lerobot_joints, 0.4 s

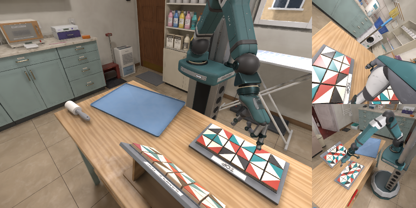R joints -57 30 104 8 -16, 382 506 161, 16 -6 -98, 34 94 0, 71, tips 15 -12 123, 15 105 124, 6 43 74. Torso joints 630. Base. Camera 853 616 554, -48 -66 -58, -80 60 -1
{"j1.pos": -57.0, "j2.pos": 30.2, "j3.pos": 103.8, "j4.pos": 7.9, "j5.pos": -16.2, "grip.pos": 74, "thumb_x.pos": 15.2, "thumb_y.pos": -12.0, "thumb_z.pos": 122.7, "index_x.pos": 15.4, "index_y.pos": 105.2, "index_z.pos": 123.9, "middle_x.pos": 6.4, "middle_y.pos": 43.4, "middle_z.pos": 73.9, "t1.pos": 630.0, "forward.pos": 0.0, "left.pos": 0.0, "turn_left.pos": 0.0}

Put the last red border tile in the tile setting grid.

{"j1.pos": -56.9, "j2.pos": 30.2, "j3.pos": 103.7, "j4.pos": 8.0, "j5.pos": -16.4, "grip.pos": 75, "thumb_x.pos": 15.2, "thumb_y.pos": -11.8, "thumb_z.pos": 123.4, "index_x.pos": 15.5, "index_y.pos": 105.5, "index_z.pos": 123.9, "middle_x.pos": 6.4, "middle_y.pos": 43.5, "middle_z.pos": 74.1, "t1.pos": 630.0, "forward.pos": 0.0, "left.pos": 0.0, "turn_left.pos": 0.0}
